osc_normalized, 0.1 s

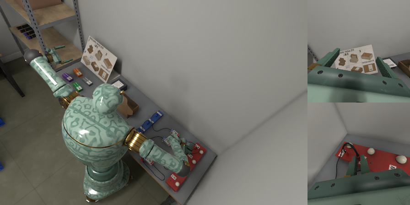R 370 -575 111, 28 -77 -58, -94 -35 0, 11. L 391 631 404, 95 -29 -7, -30 -86 -41, 110. Base. Camera -329 -389 1394, 58 18 -80, 49 -85 17

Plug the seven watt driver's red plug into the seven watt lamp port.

[-0.003, -0.002, -0.005, 0.000, 0.000, 0.000, 1.00, 0.000, 0.000, 0.000, 0.000, 0.000, 0.000, -1.00, 0.000, 0.000, 0.000]
